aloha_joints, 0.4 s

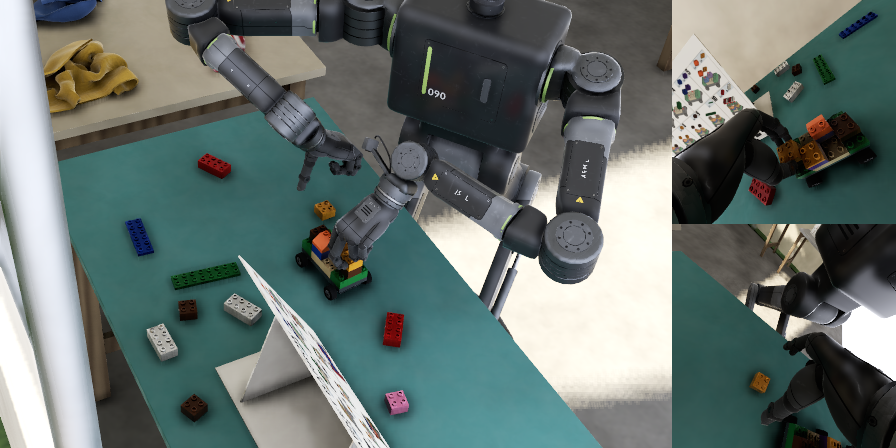R joints 88 66 -102 135 114 -75 -87, 200 -201 103, 0 0 -100, -85 52 0, 96, tips 15 -12 123, 23 105 125, 6 104 126, -10 40 66, -21 39 60. L joints 74 16 -90 120 34 -84 74, 367 -72 91, 1 -1 -100, -88 48 -1, 26, tips 15 -24 124, 24 -65 125, 6 -66 125, -10 -42 56, -22 -41 51. Torso joints 259. Base. Camera 1529 339 1341, -68 -26 -69, -43 90 8
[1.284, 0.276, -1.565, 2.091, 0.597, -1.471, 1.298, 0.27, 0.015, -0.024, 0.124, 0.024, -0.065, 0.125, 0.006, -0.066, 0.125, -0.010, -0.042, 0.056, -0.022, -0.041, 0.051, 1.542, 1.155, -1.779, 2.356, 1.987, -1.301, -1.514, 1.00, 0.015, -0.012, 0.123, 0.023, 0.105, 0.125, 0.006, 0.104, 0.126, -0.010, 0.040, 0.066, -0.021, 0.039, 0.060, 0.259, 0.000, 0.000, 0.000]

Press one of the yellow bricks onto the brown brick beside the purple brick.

[1.270, 0.282, -1.580, 2.085, 0.579, -1.460, 1.298, 0.11, 0.018, -0.055, 0.113, 0.022, -0.050, 0.120, 0.005, -0.052, 0.120, -0.010, -0.042, 0.056, -0.021, -0.041, 0.051, 1.502, 1.144, -1.798, 2.337, 1.944, -1.276, -1.531, 0.86, 0.015, -0.001, 0.124, 0.024, 0.094, 0.125, 0.006, 0.094, 0.125, -0.010, 0.040, 0.066, -0.021, 0.039, 0.060, 0.258, 0.000, 0.000, 0.000]
